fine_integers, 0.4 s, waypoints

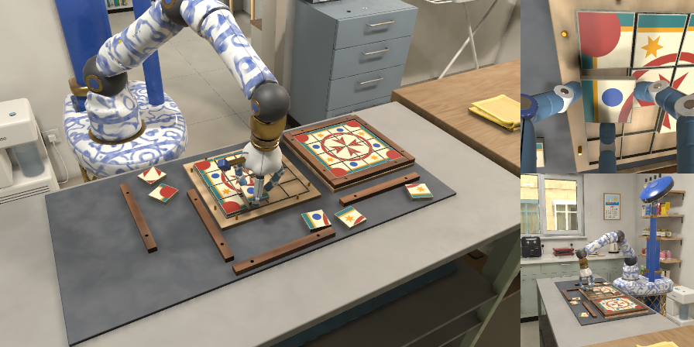R 510 226 56, -19 -1 -98, -85 50 16, 51, tips 0 -36 147, 31 19 147, -24 14 146. Base. Camera 1181 -119 680, -70 37 -61, 46 89 1
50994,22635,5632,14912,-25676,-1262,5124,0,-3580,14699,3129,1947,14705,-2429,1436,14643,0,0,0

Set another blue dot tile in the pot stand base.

51050,22593,4275,14902,-25671,-1129,5130,0,-3684,14700,3240,1955,14713,-2539,1446,14652,-8,8,1
